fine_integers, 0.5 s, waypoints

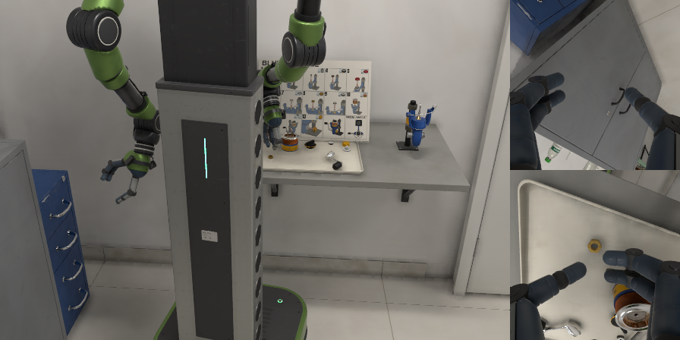R 293 -66 799, -5 -4 -100, 83 55 -7, 18, tips 0 -18 130, 12 17 131, -12 17 131. L -82 341 784, -23 66 -72, -54 -70 -47, 72, tips 0 45 145, 12 -44 146, -12 -44 146. Base. Camera -1352 -450 1567, 86 23 -45, 26 -97 0
29299,-6638,79910,-14761,-27440,986,1776,0,-1794,12961,1151,1685,13076,-1151,1700,13062,-8182,34133,78387,-23644,6021,5442,7231,0,4534,14526,1151,-4426,14615,-1152,-4387,14608,0,0,0

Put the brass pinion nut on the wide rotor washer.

29179,-6293,76323,-14515,-27495,912,1778,0,-1797,12955,1152,1692,13069,-1152,1707,13055,-8169,34099,78399,-23637,6015,5438,7280,0,4557,14526,1152,-4457,14616,-1152,-4419,14610,-1,-2,1
